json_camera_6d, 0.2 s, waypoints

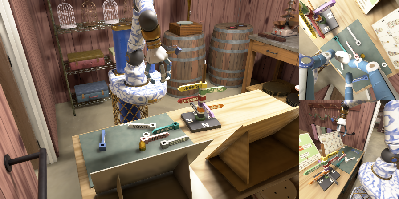R 55 -84 979, 24 85 46, -67 49 -56, 43, tips 0 -42 147, 2 5 143, -36 20 147. Base. Camera 731, -4 -88 -48
{"arm": {"position": [0.055, -0.084, 0.979], "rotation": [0.703, 0.177, -0.688, -0.669, 0.491, -0.558], "gripper": 0.043, "thumb": [0.000, -0.042, 0.147], "index": [0.002, 0.005, 0.143], "middle": [-0.036, 0.020, 0.147]}, "base": [0.000, 0.000, 0.000]}

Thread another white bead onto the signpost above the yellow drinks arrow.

{"arm": {"position": [0.129, -0.147, 1.016], "rotation": [0.227, 0.527, -0.819, -0.923, 0.384, -0.009], "gripper": 0.040, "thumb": [0.000, -0.040, 0.147], "index": [0.002, 0.002, 0.142], "middle": [-0.036, 0.020, 0.147]}, "base": [0.001, 0.000, 0.000]}
